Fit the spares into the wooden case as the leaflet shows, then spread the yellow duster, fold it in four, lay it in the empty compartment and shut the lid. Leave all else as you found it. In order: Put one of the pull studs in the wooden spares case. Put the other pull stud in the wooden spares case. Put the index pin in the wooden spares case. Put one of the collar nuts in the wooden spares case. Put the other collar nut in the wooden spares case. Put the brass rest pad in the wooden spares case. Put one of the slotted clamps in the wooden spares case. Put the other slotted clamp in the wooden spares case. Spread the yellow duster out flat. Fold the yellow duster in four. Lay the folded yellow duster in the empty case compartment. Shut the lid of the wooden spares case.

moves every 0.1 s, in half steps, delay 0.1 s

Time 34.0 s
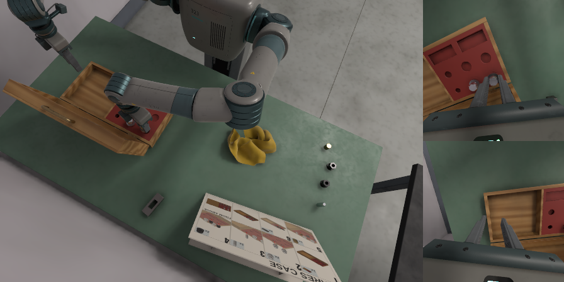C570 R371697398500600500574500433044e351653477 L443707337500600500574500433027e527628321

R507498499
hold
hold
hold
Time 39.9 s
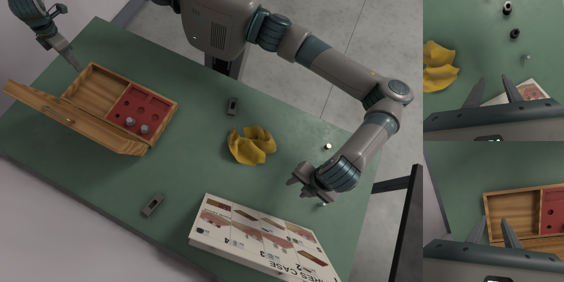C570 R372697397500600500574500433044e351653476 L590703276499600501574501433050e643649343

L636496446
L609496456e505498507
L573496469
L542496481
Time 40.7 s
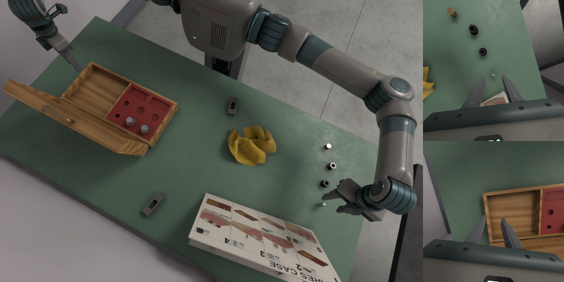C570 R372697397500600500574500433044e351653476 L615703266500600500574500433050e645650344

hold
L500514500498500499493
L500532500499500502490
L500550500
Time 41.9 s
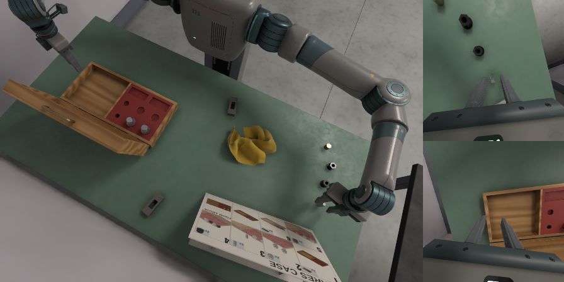C570 R372697397500600500574500433044e351653476 L615718266500600500574500433040e646654345

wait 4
L498498504
hold
hold
hold
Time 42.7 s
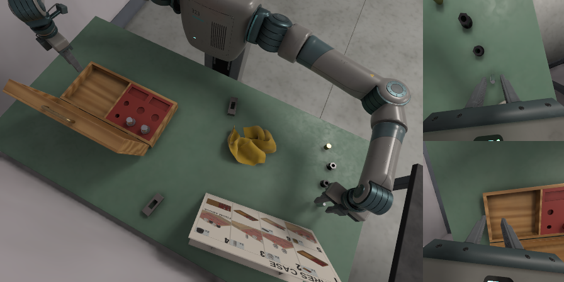C570 R372697397500600500574500433044e351653476 L614719266500600499574499433040e646655345

L499498502502500501460
hold
L502496501
hold
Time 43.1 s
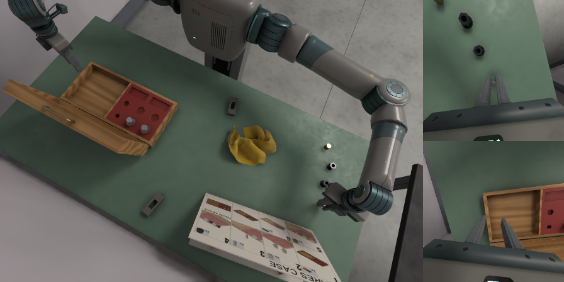C570 R372697397500600500574500433044e351653476 L614719266500600500574500433015e646655345

hold
L499492502
L499472502
L498442504
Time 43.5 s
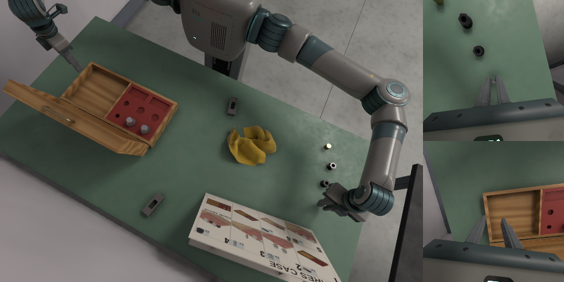C570 R372697397500600501574500433044e351653476 L614718266500600500574500433015e646654345

L492402507
L477374513e484462487
L440380527e483460489
L401404545e481464485
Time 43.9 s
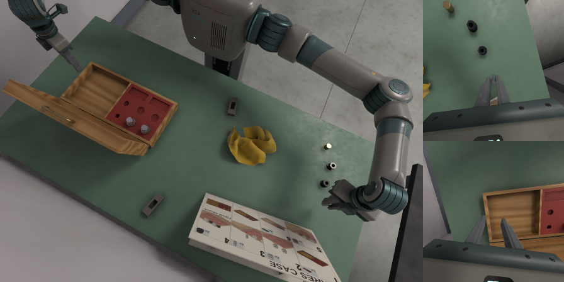C570 R372697397500600501574500433044e351653476 L611702267499600500574500433015e645650344

L369442559e478472482
L351470567e474476477
L340488573e468478471
L337496576e458476464
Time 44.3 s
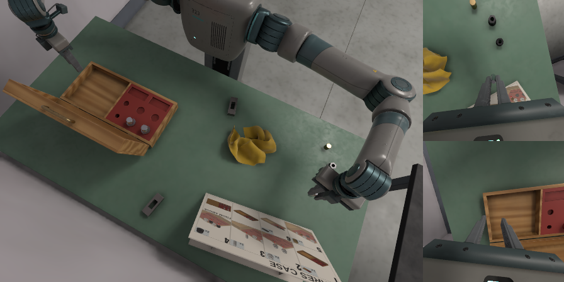C570 R372697397500600501574500433044e351653476 L590695276501600499574499433015e641646342

L334498577e449470459
L335498575e440466455
L335498575e430464449
L335500575502498501500e420460446
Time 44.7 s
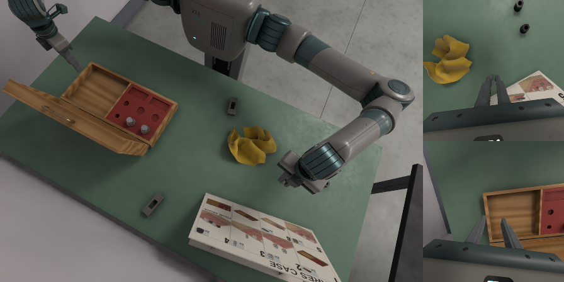C570 R372697397500600501574500433044e351653476 L568695285501600499574499433015e636643337

L335500575e410460443
L335500575e400460442
L334500577e390458443
L334500577e380458445
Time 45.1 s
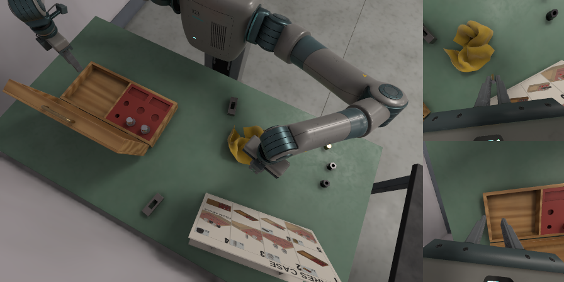C570 R372697397500600501574500433044e351653476 L540695297501600500575499434015e619635327

L335500575e369458448
L335500575e360460452
L333500574e352462459
L335500575e346466465
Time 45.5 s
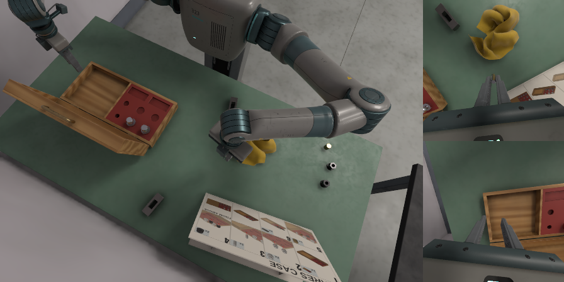C570 R371697397500600501574500433044e351653476 L518695307501600500575499434015e604630321

L335500575e340470473
L335500575e336474480
L335500575e333476490
L335498575e330480500
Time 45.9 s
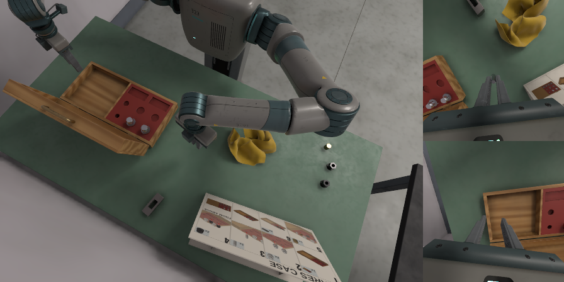C570 R371697398500600500574500433044e351653476 L493695318501600500575499434015e580624316

L336498573e330486509
L336500573e331492519
L338500574e330496529
L338498574e332500539
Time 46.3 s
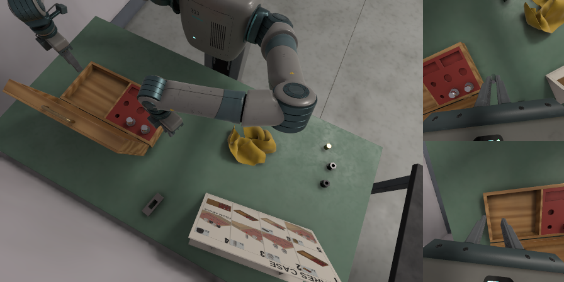C570 R371697398500600500574500433044e351653476 L467695329501600500575499434015e554621317

L339498573e334504547
L339498573e336508557
L339500573e337514567
L339500573e340520578
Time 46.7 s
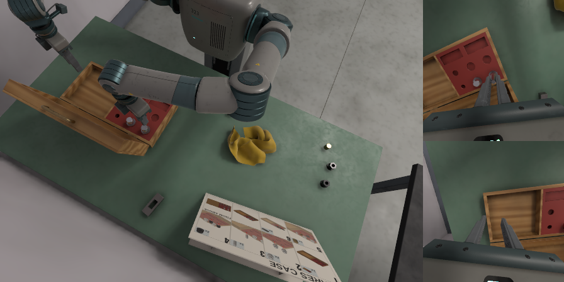C570 R371697398500600500574500433044e351653476 L442695340501600501575500434015e528620323

L348502568e352524582
L363508561e366530580
L396526546e399538562
L431546531e428542541
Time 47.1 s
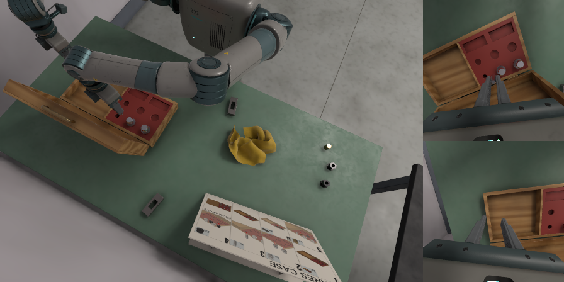C570 R371697398500600500574500433044e351653476 L419696350501600501575500434015e505623335

R504498500 L464556517
L486556506
L496540503
hold
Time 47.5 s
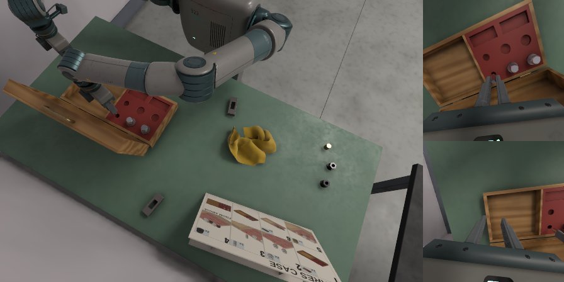C570 R371697397500600500574500433044e351653476 L412705353500600500575500434015e496629340

L502508501
hold
hold
hold
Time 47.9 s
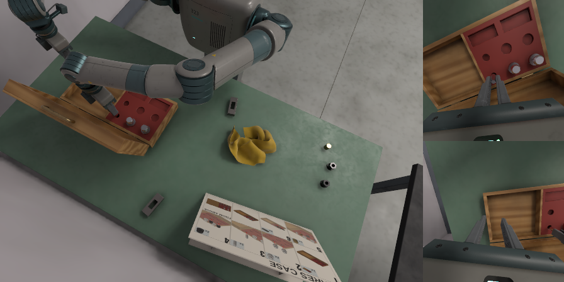C570 R371697398500600500574500433044e351653476 L412707353500600500575500434015e496631339

hold
hold
hold
L504498500
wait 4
L504498502
L506502501
L506506501
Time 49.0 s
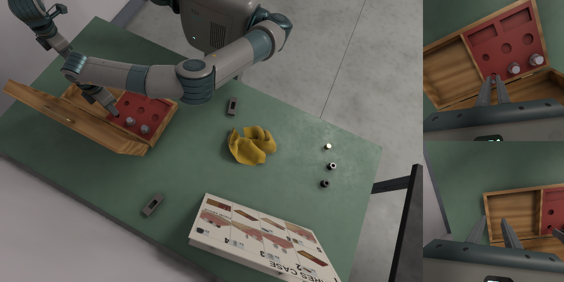C570 R371697398500600500574500433044e351653476 L412707353500600500575500434015e496631339

L506510501
L504512502
L504512502
L502512501
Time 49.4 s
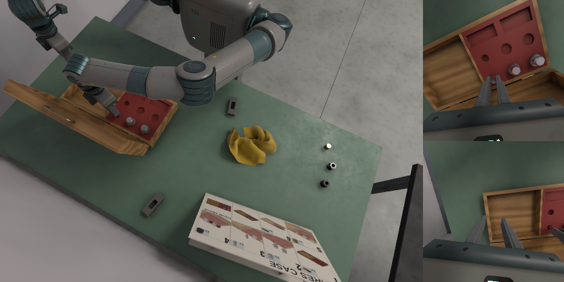C570 R371697398500600500574500433044e351653476 L412709353500600500575500434015e496632339

L502512501
L504514502
L505516503
L505512503
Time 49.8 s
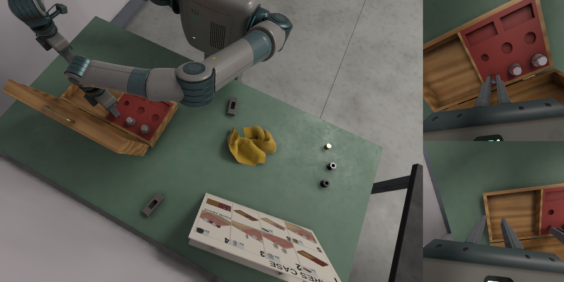C570 R371697397500600500574500433044e351653476 L412711352500600500575500434015e496633338

L505510503
L505512503
L505514503
L505512503
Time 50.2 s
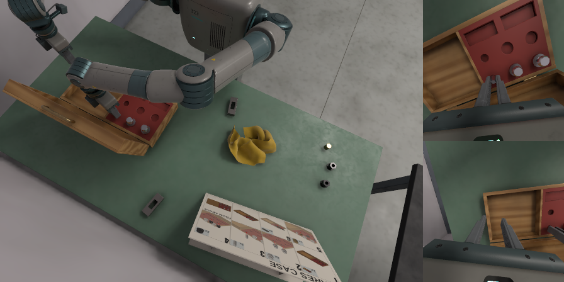C570 R371697398500600500574500433044e351653476 L412713352500600500575500434015e496634338

hold
hold
hold
L505500503500500500519
hold
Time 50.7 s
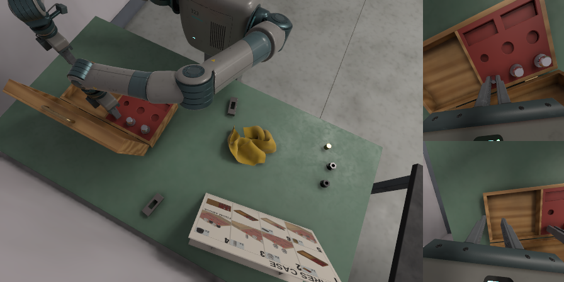C570 R371697398500600500574500433044e351653476 L412714352500600500575500434015e496635338

hold
hold
L505486498
L513462498e505478503
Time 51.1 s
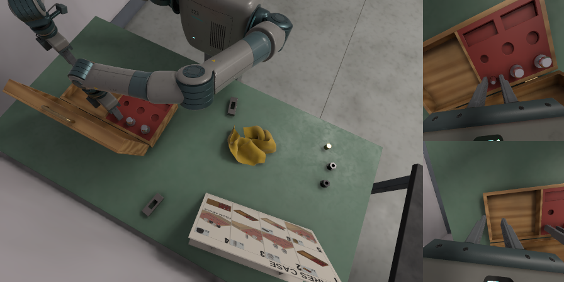C570 R371697398500600500574500433044e351653476 L412714353500600500575500434034e496635338

L537442490e532462487
L575434479e565450467
L615442464500500500503e601452443
L646462456e626462429
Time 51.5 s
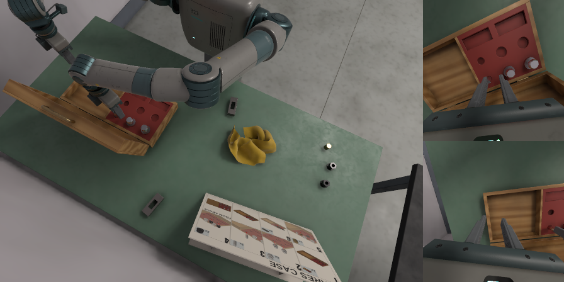C570 R371697398501600500574500433044e351653476 L418707351500600500575500434034e500630336

L662480451501502498500e644472425
L670492450e653480430
L672496449501502498503e658486437
L675496448501502498500e663494445
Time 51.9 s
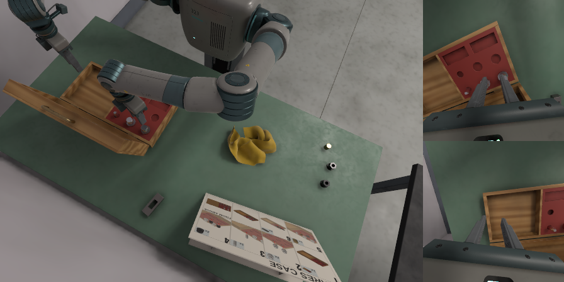C570 R372697397500600500574500433044e351653476 L442703343499600499574500433040e522624325

L675498448e666500453
L675498448501502498500e669502463
L675498448
L675498448
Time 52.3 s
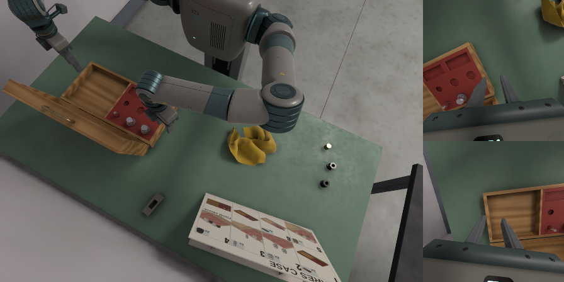C570 R371697398500600500574500433044e351653476 L468703335499600500574500432040e548622317

L675498448501502498504
L675498448e677522504
L675498448e678526516
L675498448e674528527
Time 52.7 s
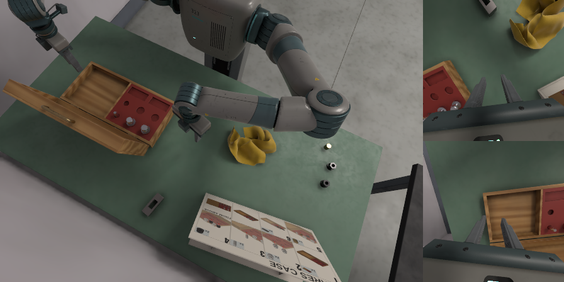C570 R371697398500600500574500433044e351653476 L498703326499600500573501432044e582625316

L675500448501502498503e673538536
L675500448e668542547
L675500448
L675500448
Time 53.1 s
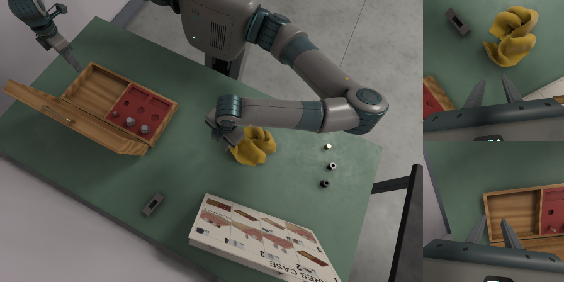C570 R372697398500600500574500433044e351653476 L521703319499600500573501431047e603630320

L675498448499502497503
L675498448
L673498448e623558579
L673498448e610556582
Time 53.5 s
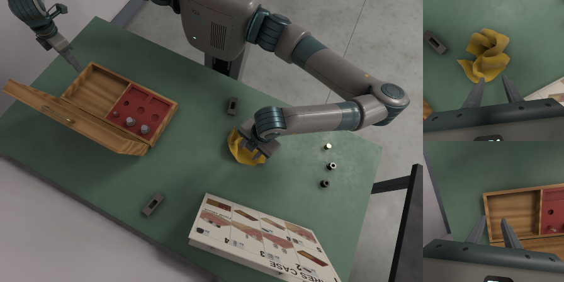C570 R372697398500600500574500433044e351653476 L547702311499600500572501431050e627639331

L673498448e601554583
L673498448501502498500
L673500448501502498504
L673498448
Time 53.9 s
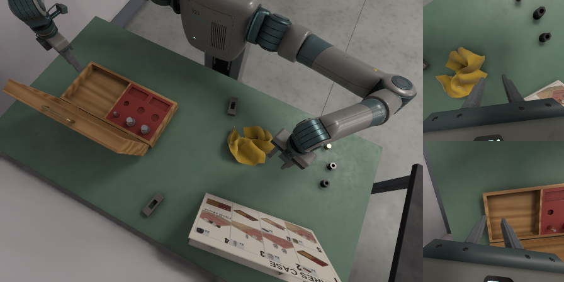C570 R372697398500600500574500433044e351653476 L573702303499600500572501430050e644648344

L675498448
L675498448499502497500
L670498450499502497503
L661498453
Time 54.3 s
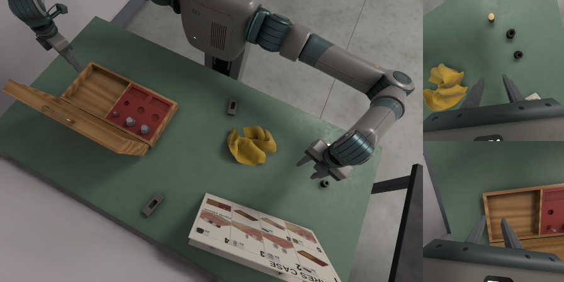C570 R372697397500600500574500433044e351653476 L599702295499600501571501430057e653656355

L641498457
L613498467
L579498479
L545498488
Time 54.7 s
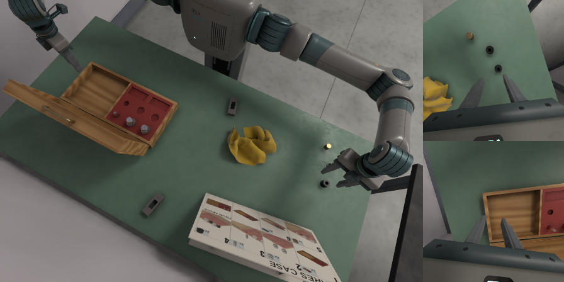C570 R372697397500600500574500433044e351653476 L620702288499600501571501429057e657660360

hold
hold
hold
hold
hold
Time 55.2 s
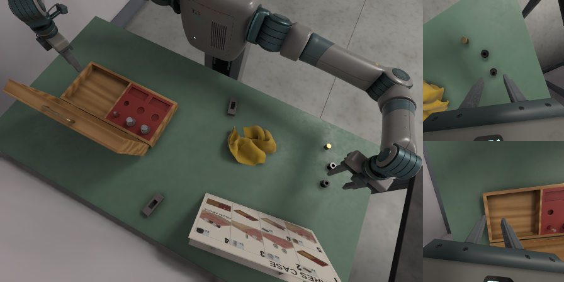C570 R372697397500600501574500433044e351653476 L624702287500600500571500429057e657660361

hold
L498498504
L496498503
hold
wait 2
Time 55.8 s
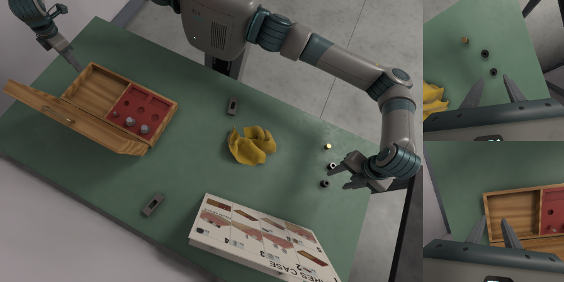C570 R372697397500600500574500433044e351653476 L623702287500600500571500429057e657660361

L499512502498478499497
L499526502498454499500
L499540502498434499496
L499544502500428500494
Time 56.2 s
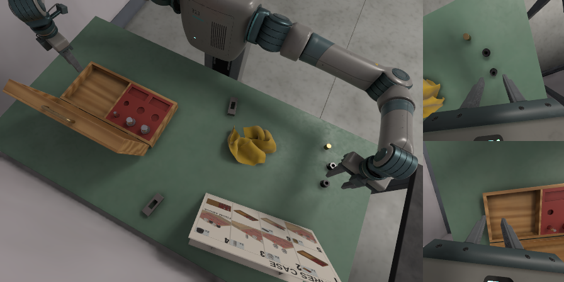C570 R372697397500600500574500433044e351653476 L623705287500600500579500439050e658660361

L497548501500436500500
L497552501500450500500
L499556502499468502500
L499558502
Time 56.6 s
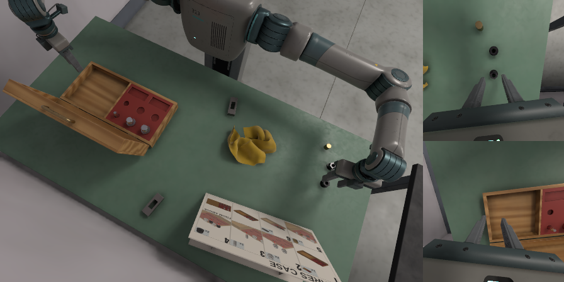C570 R372697397500600500574500433044e351653476 L623712287501600500595499468048e658661362

L501556503
L499548502
L499534502
hold
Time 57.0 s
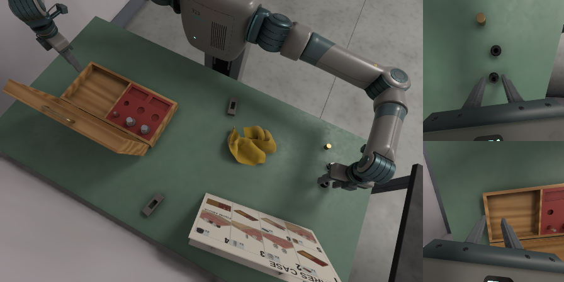C570 R372697397500600500574500433044e351653476 L623722287500600500596500472048e659663363

hold
hold
hold
L501498503500500500460
L502498501500498500460
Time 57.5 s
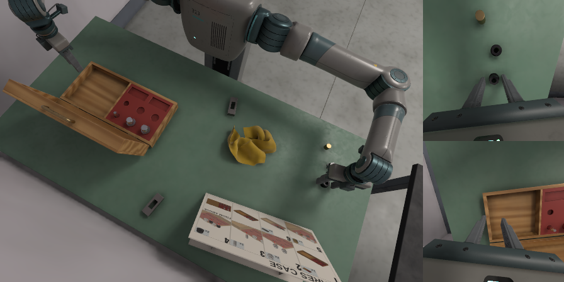C570 R372697397500600500574500433044e351653476 L623723287500600500596500472048e659663363

L502498501500498500461
hold
hold
L501494503
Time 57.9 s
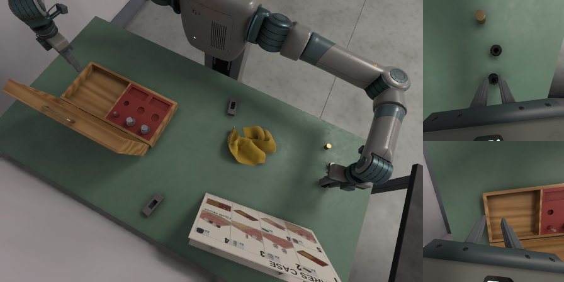C570 R372697397500600500574500433044e351653476 L623723287500600500596500473027e659663363

L501470503
L498440504
L490398506500504500500
L474374511501508498500
L434380526501510498500
